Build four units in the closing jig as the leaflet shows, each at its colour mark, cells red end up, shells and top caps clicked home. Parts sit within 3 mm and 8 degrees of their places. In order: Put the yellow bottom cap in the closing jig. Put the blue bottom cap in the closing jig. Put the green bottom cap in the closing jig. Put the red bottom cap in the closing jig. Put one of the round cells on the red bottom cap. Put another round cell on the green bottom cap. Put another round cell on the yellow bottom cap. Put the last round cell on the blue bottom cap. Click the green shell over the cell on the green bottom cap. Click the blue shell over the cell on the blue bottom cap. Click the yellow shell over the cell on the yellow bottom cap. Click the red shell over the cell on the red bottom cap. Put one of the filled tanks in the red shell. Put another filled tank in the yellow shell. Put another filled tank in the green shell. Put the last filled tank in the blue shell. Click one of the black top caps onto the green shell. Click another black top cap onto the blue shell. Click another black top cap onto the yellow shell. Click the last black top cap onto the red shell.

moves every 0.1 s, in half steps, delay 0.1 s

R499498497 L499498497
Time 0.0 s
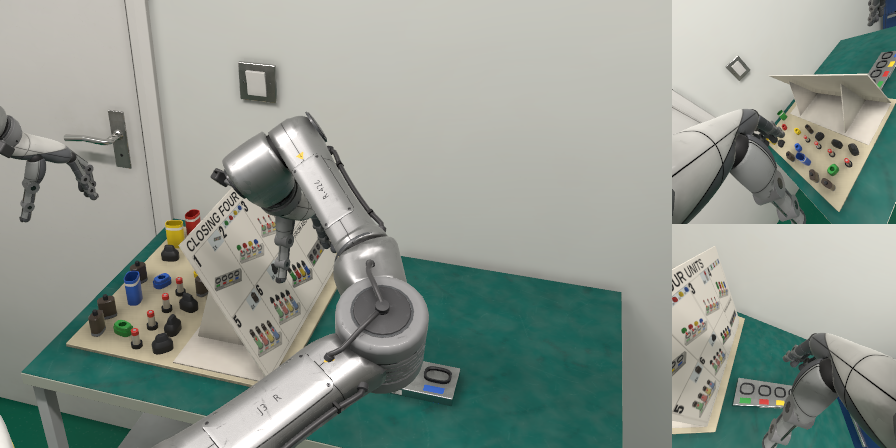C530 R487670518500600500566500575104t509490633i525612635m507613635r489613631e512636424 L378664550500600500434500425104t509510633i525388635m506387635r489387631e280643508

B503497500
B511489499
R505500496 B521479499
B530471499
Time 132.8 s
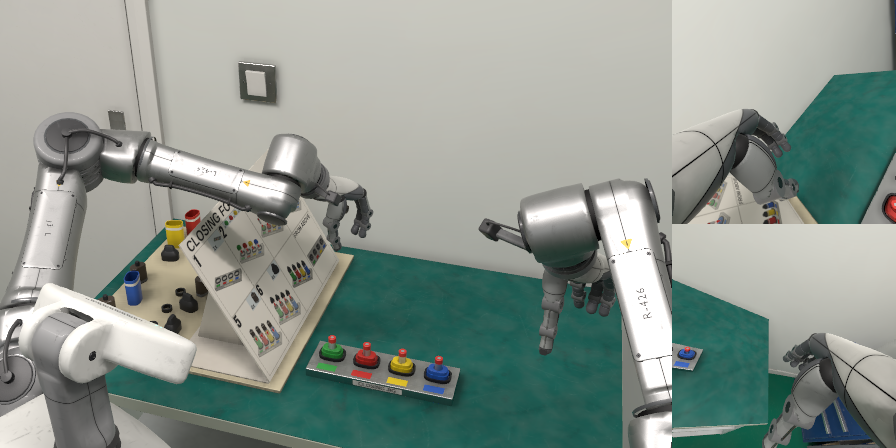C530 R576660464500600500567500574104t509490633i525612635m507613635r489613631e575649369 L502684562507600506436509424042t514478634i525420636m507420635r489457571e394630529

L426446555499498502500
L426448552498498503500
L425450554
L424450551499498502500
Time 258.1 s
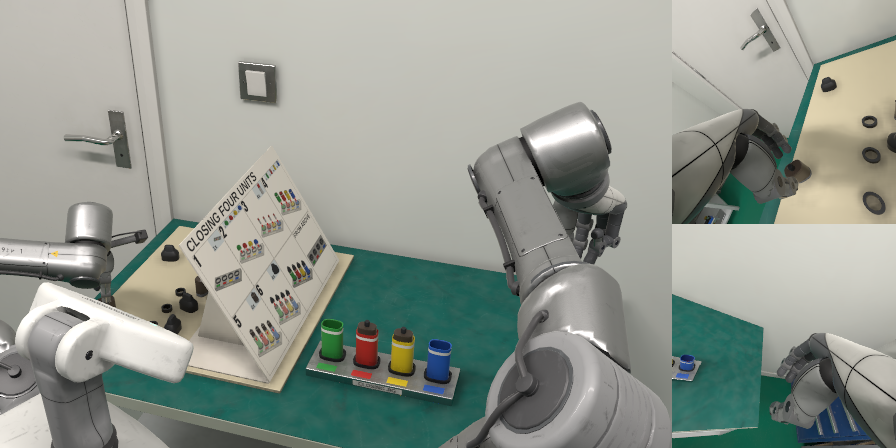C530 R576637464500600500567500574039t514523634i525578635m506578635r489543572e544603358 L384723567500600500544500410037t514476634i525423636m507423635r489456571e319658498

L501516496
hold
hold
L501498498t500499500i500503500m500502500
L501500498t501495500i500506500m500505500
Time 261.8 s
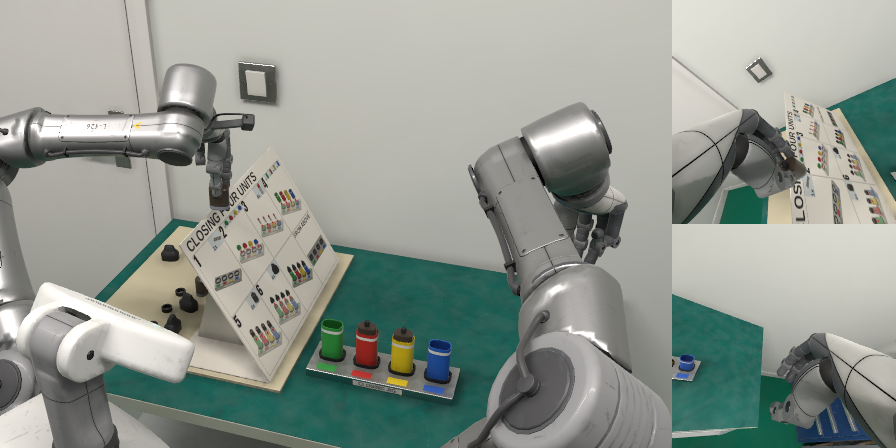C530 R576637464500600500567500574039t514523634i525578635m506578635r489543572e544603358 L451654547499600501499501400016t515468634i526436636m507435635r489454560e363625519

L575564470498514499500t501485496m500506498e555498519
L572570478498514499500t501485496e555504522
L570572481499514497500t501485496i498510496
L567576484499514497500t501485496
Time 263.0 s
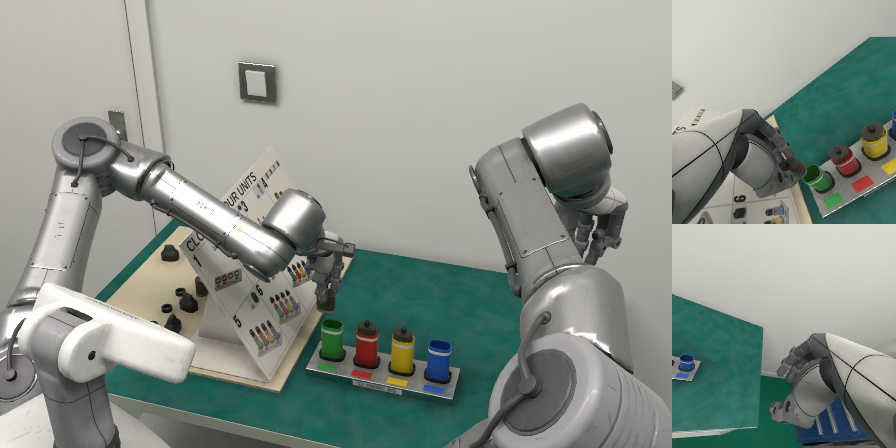C530 R576637464500600500567500574039t514523634i525578635m506578635r489543572e544603358 L496700536499600502471501404016t515468634i526436636m507435636r489454560e402633531

L504508501t501485496
L500502500501500498500t501485496
L500500500t501485496
Lt501485496
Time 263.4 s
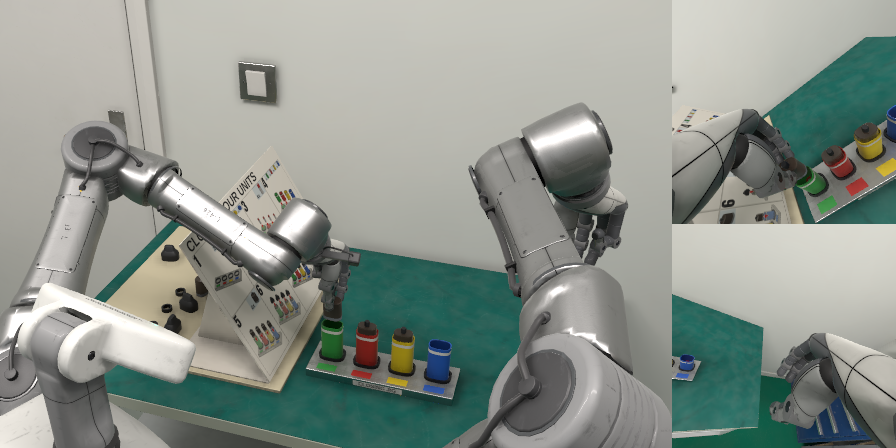C530 R576637464500600500567500574039t514523634i525578635m506578635r489543572e544603358 L498703536500600502471502404016t515468634i526436636m507435636r489454560e404635532

Lt501485496
Lt501485496
Lt501485496
Lt501485496
Lt501485496
L497500498t501485496
L496500499t501485496
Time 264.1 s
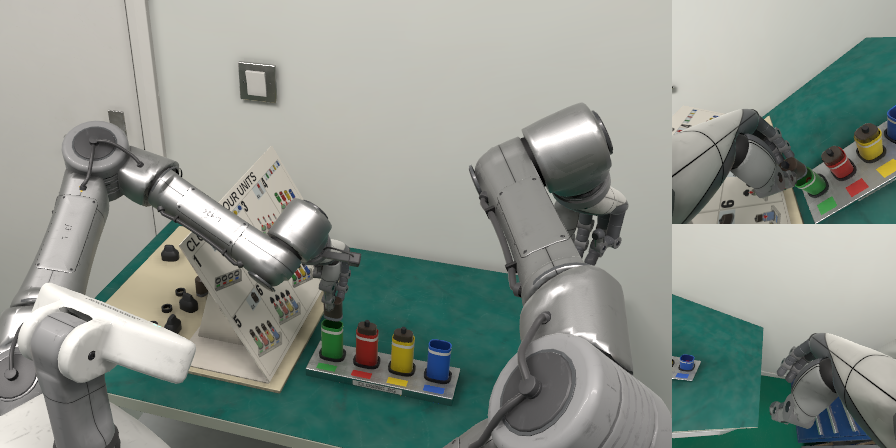C530 R576637464500600500567500574039t514523634i525578635m506578635r489543572e544603358 L498703536501600502471502404016t515468634i526436636m507435636r489454560e404635532

Lt501485496
Lt501485496
Lt501485496
Lt501485496
L498500499496500499500t501485496
L499506502486498500500t501485496
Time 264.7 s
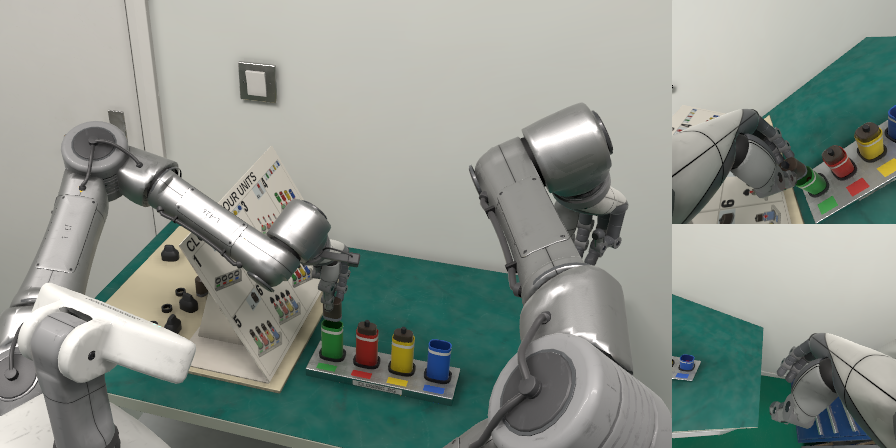C530 R576637464500600500567500574039t514523634i525578635m506578635r489543572e544603358 L498703536500600502471502404016t515468634i526436636m507435636r489454560e403635532

L499510502486496500500t501485496
L497508501493498500500t501485496
L498510499t501485496
L497514498t501485496
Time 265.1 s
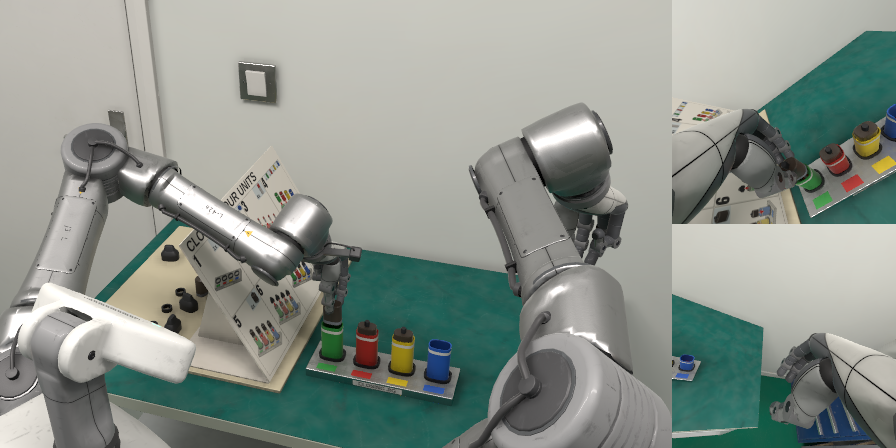C530 R576637464500600500567500574039t514523634i525578635m506578635r489543572e544603358 L498705537500600494472494404016t515468634i526436636m507435636r489454560e403636532

L497520498t501485496
L498520499t501485496
L498520499t501485496
L498518499t501485496
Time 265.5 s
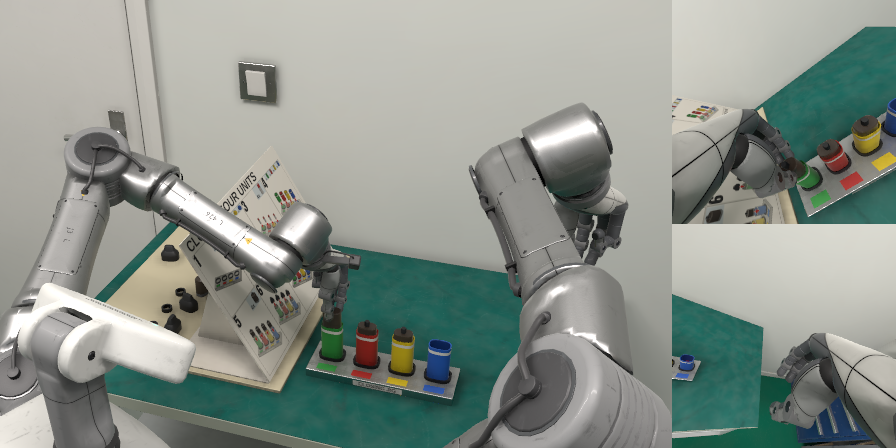C530 R576637464500600500567500574039t514523634i525578635m506578635r489543572e544603358 L498709536500600494472494404016t515468634i526436636m507435636r489454560e403638533

L499514497t501485496
L499510497t501485496
L498506499t501485496
L498502499t501485496
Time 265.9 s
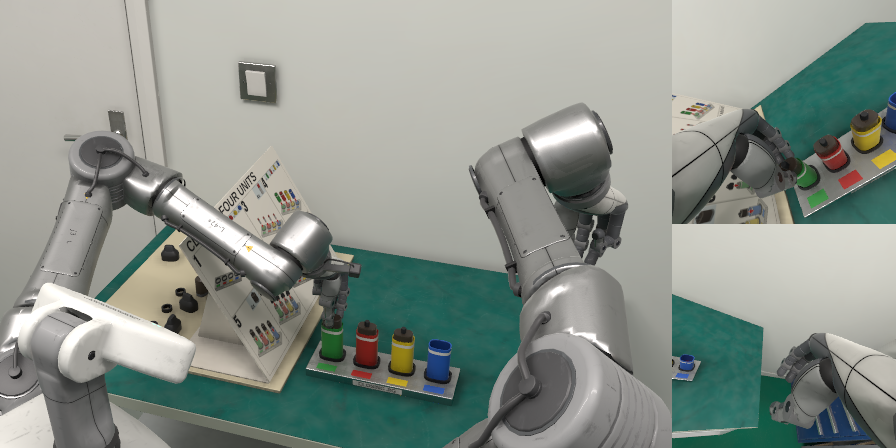C530 R576637464500600500567500574039t514523634i525578635m506578635r489543572e544603358 L498713536500600494472494404016t515468634i526436636m507435636r489454560e404640534

Lt501485496
Lt501485496
L498502499t501485496
Lt501485496
Lt501485496
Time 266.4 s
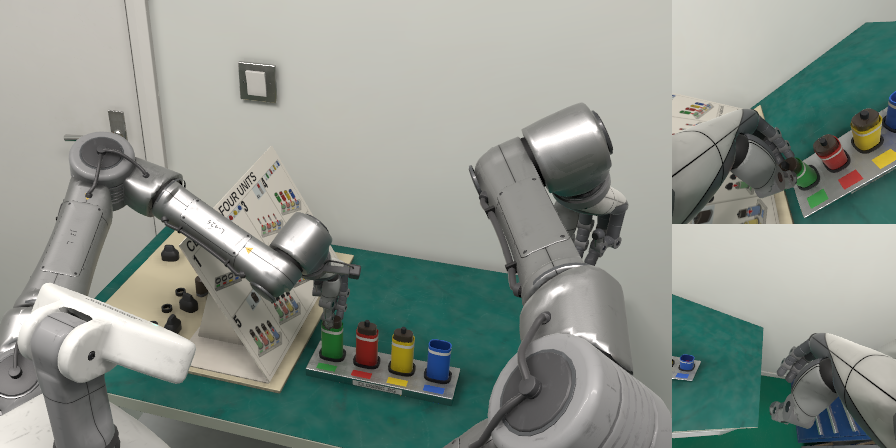C530 R576637464500600500567500574039t514523634i525578635m506578635r489543572e544603358 L498713537500600494472494404016t515468634i526437636m507436635r489454560e404640534

Lt500493498i499505498m500503499
L499504497t500499500i500500501m500500501
L499506497t500501500i500499500m500499500
Li500499500
Li500499499m500498500
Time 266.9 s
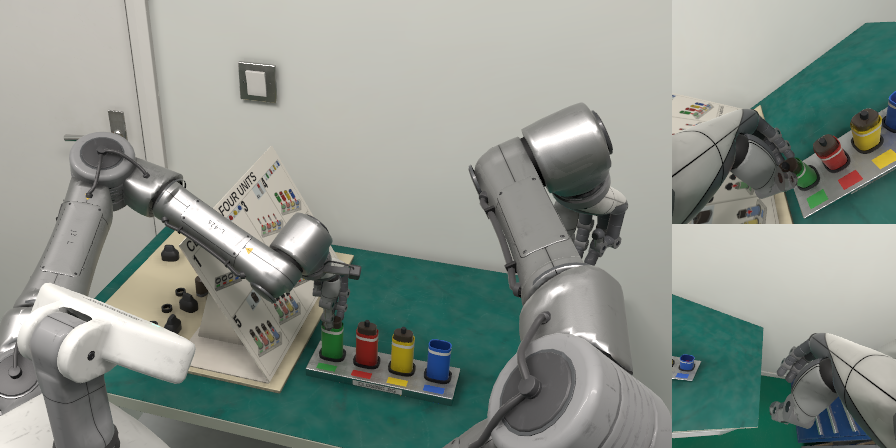C530 R576637464500600500567500574039t514523634i525578635m506578635r489543572e544603358 L498713537500600494472495404019t515470635i526436636m507436635r489454560e404641534

Lt500500499i500498500m500497501
L497490498500502500500t499504499i500495500m500493501r500500501
L497468498500506500500t499508499i500489500m500487501r500502505e490482493
L495438504500512500500t499507500i500490499m500488500r500501506e479470489
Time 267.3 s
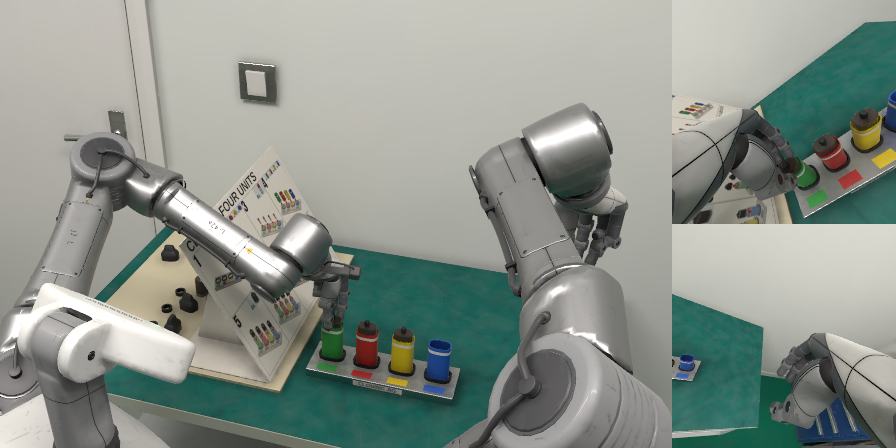C530 R576637464500600500567500574039t514523634i525578635m506578635r489543572e544603358 L498713536500600494471494404023t515472634i526433636m507433635r489454560e404640534

L491414511500518500500t500503500m500494500r500501506e465468487
L481406521500524500500t500499500i500497500m500499500r500501506e454474487
L473408535500526500500t500498500m500501500e444480487
L466412545500528500500r500501503e440488490
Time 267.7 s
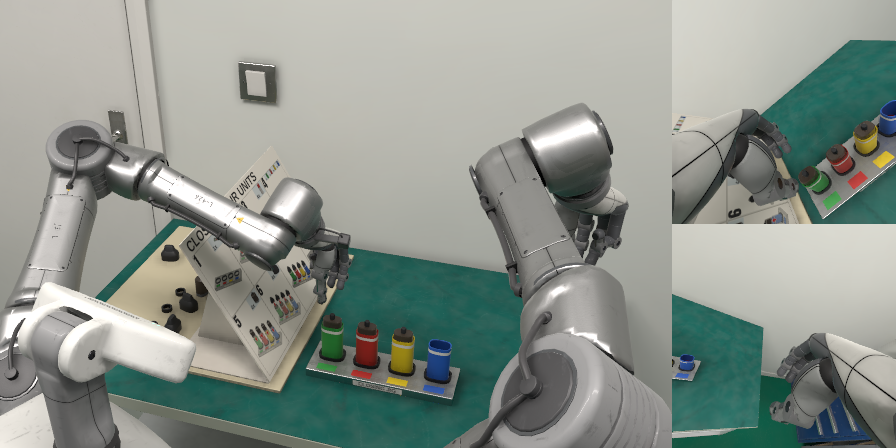C530 R576637464500600500567500574039t514523634i525578635m506578635r489543572e544603358 L496697539499600494459494409039t514478634i526423635m507422635r489456568e396634531

L462416551501530498500e442494491
L457422555501532498500r500500501e444498490
L453424558503532499500
L450428558503534499500
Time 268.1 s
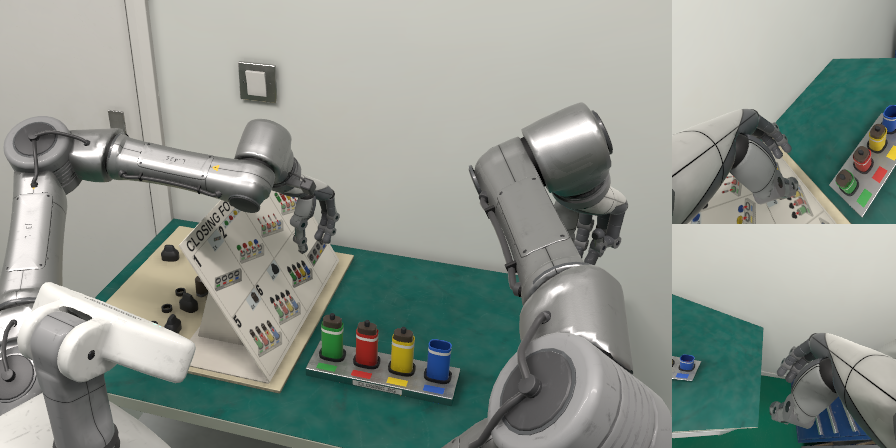C530 R576637464500600500567500574039t514523634i525578635m506578635r489543572e544603358 L488679550499600495439495421037t514476634i526423635m507423635r489457571e382632529

L449434557500534500500
L443442558500534500500
L439448561503536499500
L435456560503536499500e481504497
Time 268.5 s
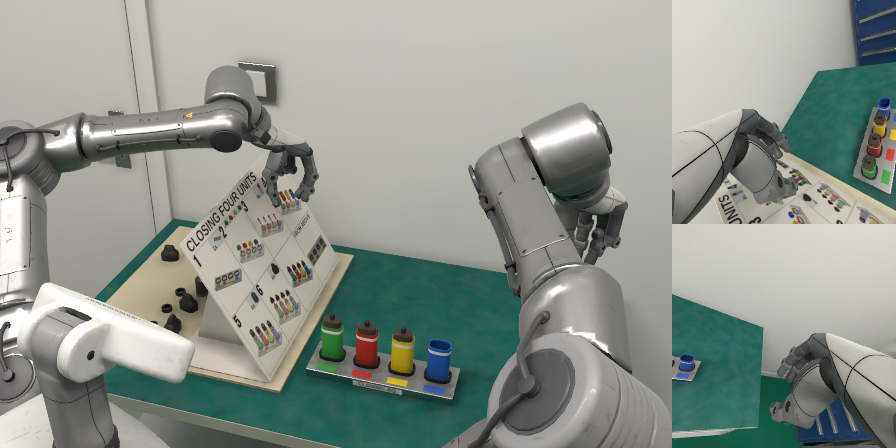C530 R576637464500600500567500574039t514523634i525578635m506578635r489543572e544603358 L476664564498600496421496439037t514476634i526423635m507423635r489456571e373633527

L430464560503536499500
L428474556503536499500
L426484555500534500500
L425494554500534500500
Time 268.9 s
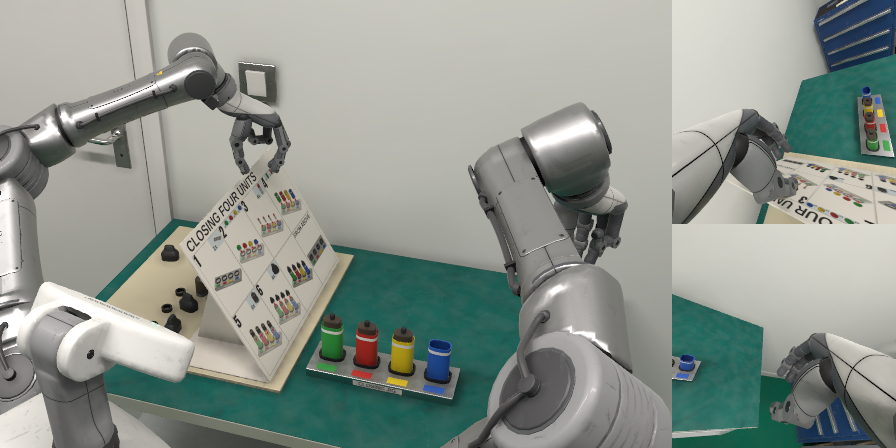C530 R576637464500600500567500574039t514523634i525578635m506578635r489543572e544603358 L461657577498600498407497463037t514476634i526423635m507423635r489456571e368635527

L422504550502534501500
L419514548502536501500e507512507
L418524545500536500500e512514508
L421538537500536500500e511520512
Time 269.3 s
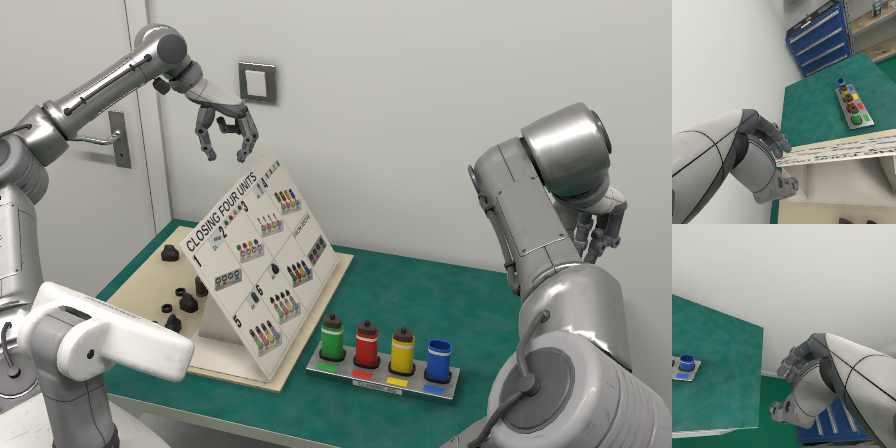C530 R576637464500600500567500574039t514523634i525578635m506578635r489543572e544603358 L444658589498600499401498489037t514476634i526423635m507423635r489456571e368638528

L428554530502536501500e508526513
L441572517502534501500e501530513
L461586501500534500500e493534510
L480594487500532500500e487534508
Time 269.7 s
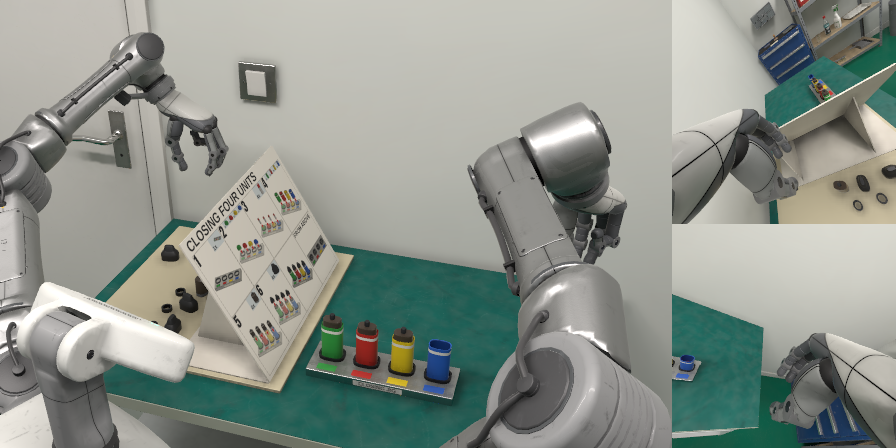C530 R576637465500600500567500574039t514523634i525578635m506578635r489543572e544603358 L429670597499600500401499516037t514476634i526423635m507423635r489456571e367644530

L496598476500532500500e487534506
L508596469500530500500e491532506
L513596468500528500500e496532509
L511594472500526500500e501530510
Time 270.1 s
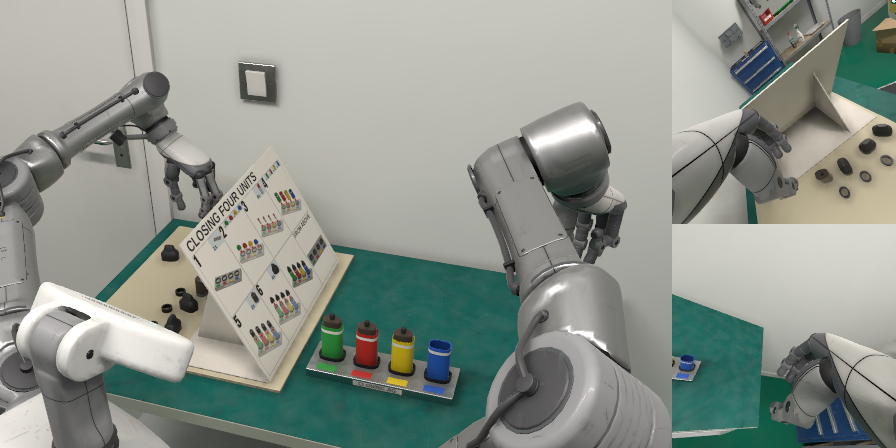C530 R576637464500600500567500574039t514523634i525578635m506578635r489543572e544603358 L427692593499600500408499540037t514476634i526423635m507423635r489456571e363651531

L508588481500522500500
L506574487498518499500
L503556492498512499500
L501536496501506498500
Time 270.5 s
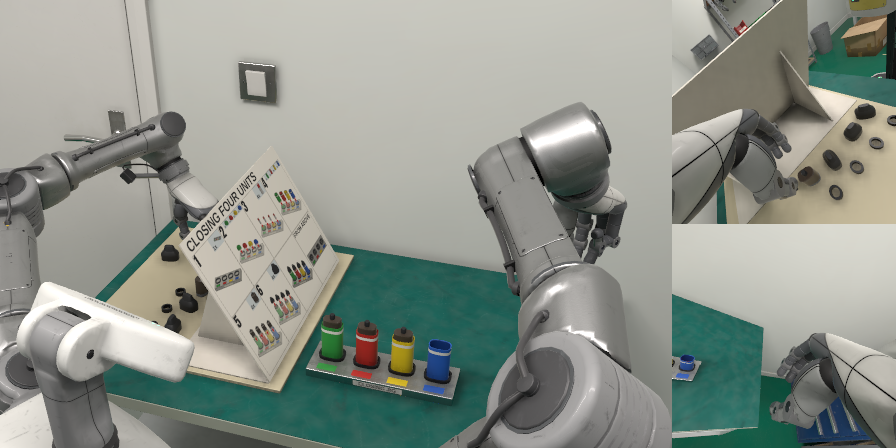C530 R576637464500600500567500574039t514523634i525578635m506578635r489543572e544603358 L429711589500600500416500555037t514476634i526423635m507423635r489456571e363657533

L499514497
L499502497500502500500
hold
hold
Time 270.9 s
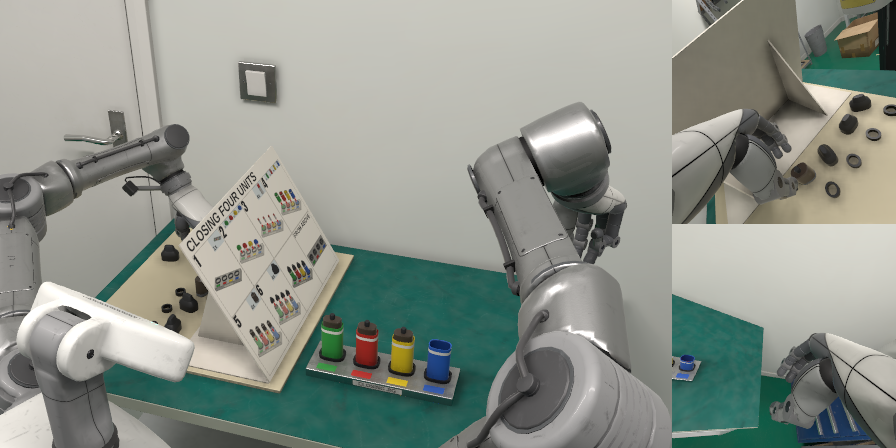C530 R576637464500600500567500574039t514523634i525578635m506578635r489543572e544603358 L429717589500600500418500558037t514476634i526423635m507423635r489456571e364659534

hold
hold
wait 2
L502496497
hold
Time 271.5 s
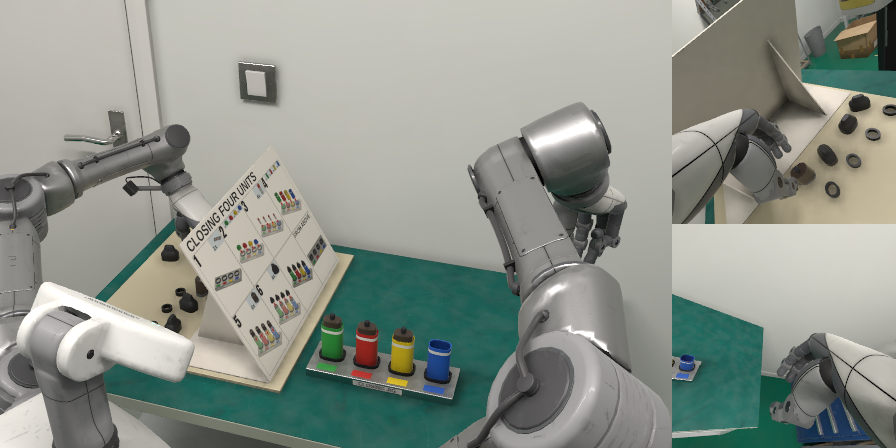C530 R576637464500600500567500574039t514523634i525578635m506578635r489543572e544603358 L429717589500600500418500558037t514476634i526423635m507423635r489456571e364659534

L501496496
hold
hold
L499520497500496500500
L499542497502494501500
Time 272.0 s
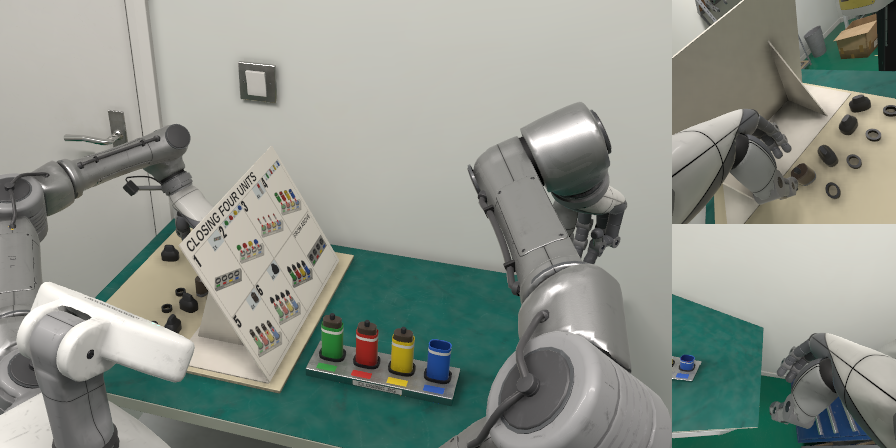C530 R576637464500600500567500574039t514523634i525578635m506578635r489543572e544603358 L429717588500600500418500558037t514476634i526423635m507423635r489456571e364659534

L498542496503494499500
L498532496501494498500
L499514497
hold
